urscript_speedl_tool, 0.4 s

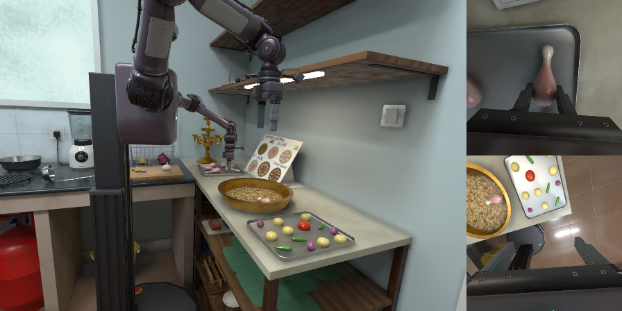R 101 36 700, 0 100 0, 17 0 -99, 110. L -12 379 1502, 0 100 0, 12 0 -99, 41. Base. Camera 410, 1 19 98, 100 -5 0

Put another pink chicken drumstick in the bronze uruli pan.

speedl(in_tool([-0.001, 0.001, 0.000, 0.00, 0.00, 0.00]), a=5) # right
rq_move(0) # right
speedl(in_tool([0.000, 0.002, -0.075, 0.02, 0.00, 0.00]), a=5) # left
rq_move(165) # left
set_base([0.000, 0.000, 0.000])
